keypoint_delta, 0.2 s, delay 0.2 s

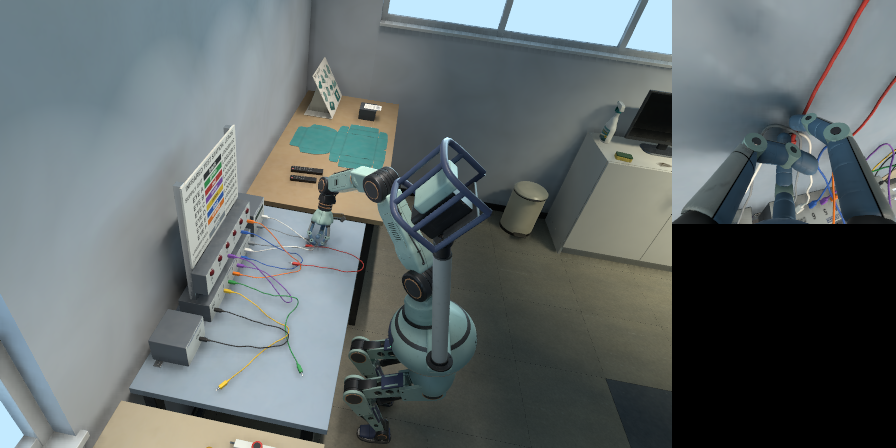R 42 1220 1444, -11 94 -33, -29 -35 -89, 23, tips 0 27 108, 13 8 147, -13 8 147. Base. Camera 1236, 6 61 79, 100 -10 0

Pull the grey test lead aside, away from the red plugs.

R500502500499498496501501504t500500499i496498500m504497500
